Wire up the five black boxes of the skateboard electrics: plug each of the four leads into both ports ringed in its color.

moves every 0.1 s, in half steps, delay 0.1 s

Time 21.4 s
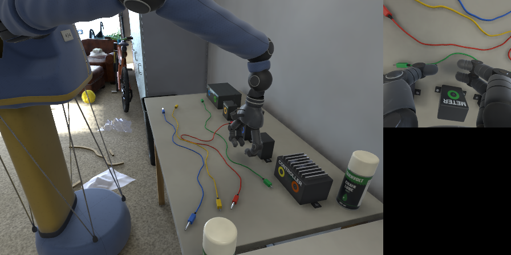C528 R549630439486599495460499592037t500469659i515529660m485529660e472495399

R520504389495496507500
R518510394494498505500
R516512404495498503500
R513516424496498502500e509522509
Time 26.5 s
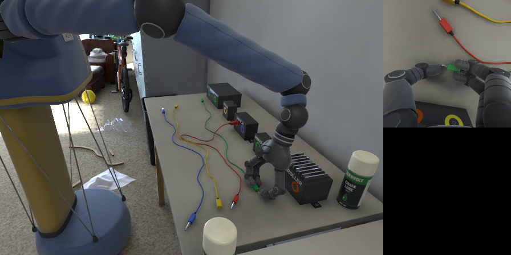C528 R556643406472595489462500592026t500475659i515523660m485523660e481510410

hold
hold
hold
hold
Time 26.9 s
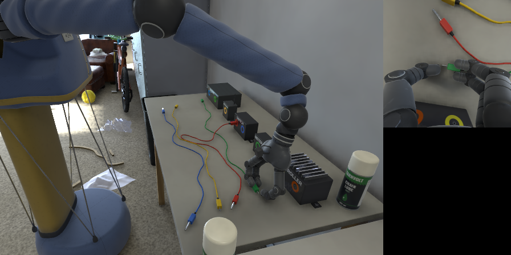C528 R556643406472595489462500592026t500475659i515523660m485523660e481509410

R496494500502500495500
R496490500503500489500
R492484497507502478500e458480427
R493482499511504469500
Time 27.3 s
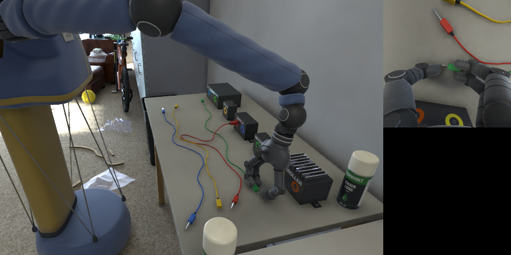C528 R556642406477597490462500592026t500475659i515523660m485523660e475506400

R492480502513512469500
R493482504512522471500e430512403
R495488507508536480500
R496492509503546489500
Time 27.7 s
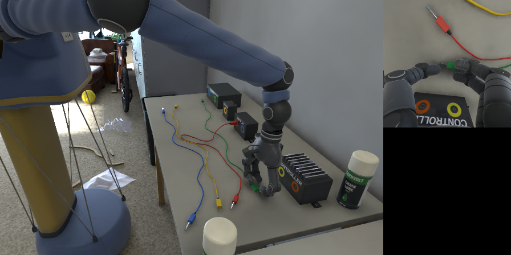C528 R555639406495600498470501595026t500475659i515523660m485523660e463504384

R497494513502552495500
R495494512501554497500
R493494508500554500500
R491496509500554500500e503516501
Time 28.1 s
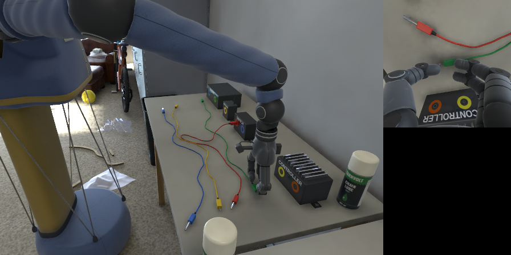C528 R555639408500600500507500600026t500475659i515523660m485523660e458508378

R495496512500554500500e504512503
R495496512500556500500e504514503
R495496512500554500500
R495494512500554500500
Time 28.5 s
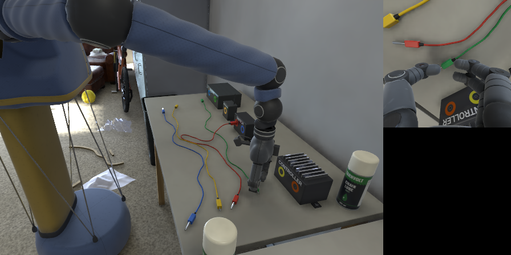C528 R554639409500600500546500589026t500475659i515523660m485523660e458510377

R494494510500554500500
R494496510500554500500
R496496509502548499500
R496496509502542499500e505510504
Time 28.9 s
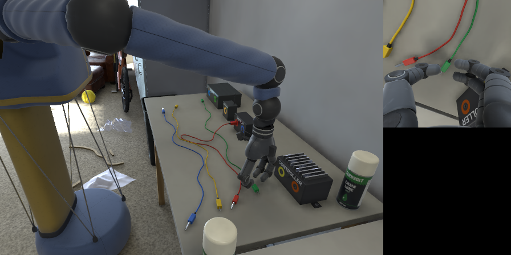C528 R553638412500600500580500560026t500475659i515523660m485523660e457514376

R496496506500530500500
R498494505500518500500
R496496502500508500500
hold
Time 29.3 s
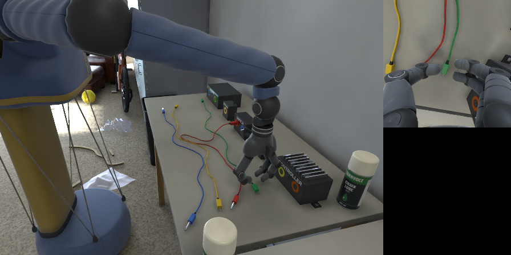C528 R553638413500600500590500543026t500475659i515523660m485523660e457514376

hold
hold
hold
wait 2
R498500501500510500500t500502500i500499500m500499500
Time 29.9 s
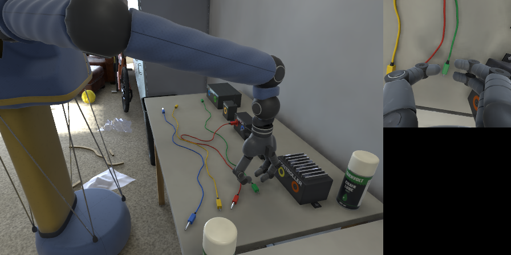C528 R553638413500600500590500543026t500475659i515523660m485523660e457514376

R499504498500522500500t500504498i500498499m500498499
R498510496500528500500t500501500i500499500m500499500
R498516496500528500500t500502499i500498499m500498499
R497522499500518500500t500499501i500500501m500500501
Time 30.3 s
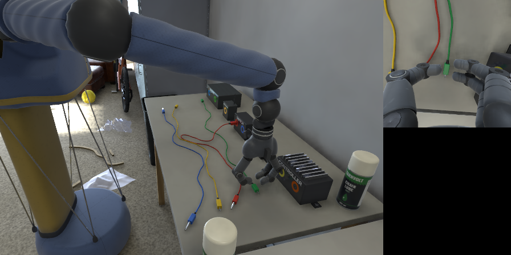C528 R553641412500600500597500526022t500477658i515522660m485522659e457517376

R498522501
R498514501
R498508501
hold
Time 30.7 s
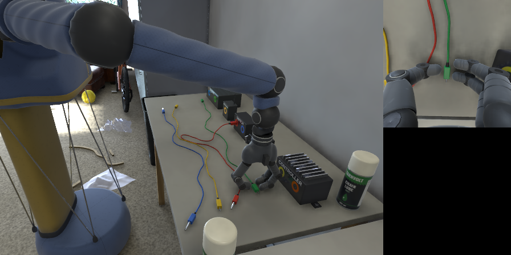C528 R553645411500600500597500523023t500477659i515522660m485522660e458519376

hold
R496498502
Rt500505500i500495500m500495500
hold
